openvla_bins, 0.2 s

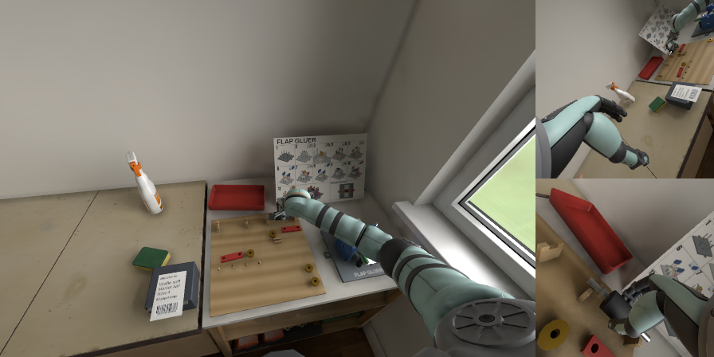R 54 145 803, -4 75 66, -19 -66 73, 29, tips 13 19 104, 17 59 105, 4 60 105. L -478 154 217, -4 75 66, -14 65 -74, 64, tips 13 -1 104, 17 -78 106, 3 -77 105. Base. Head -22 36. Camera 1397, 4 -75 -66

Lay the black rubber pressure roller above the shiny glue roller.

137 117 113 128 128 128 44 128 128 128 128 128 128 128 128 128 128 128 128 128 128 128 202 128 128 128 128 128 128 128 128 128 128 128 128 128 128
